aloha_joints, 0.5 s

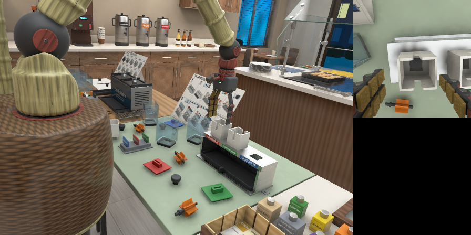R joints 13 33 26 79 0 41 -2, 664 -146 962, 0 0 -100, -18 -98 0, 86. Torso joints 332. Base. Camera -195 -728 1337, 67 65 -36, 72 -69 8
[0.225, 0.583, 0.460, 1.374, -0.007, 0.718, -0.036, 0.65, 0.332, 0.000, 0.000, 0.000]

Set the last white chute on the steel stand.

[0.044, 0.408, 0.564, 1.598, -0.002, 0.566, 0.240, 0.65, 0.332, 0.000, 0.000, 0.000]
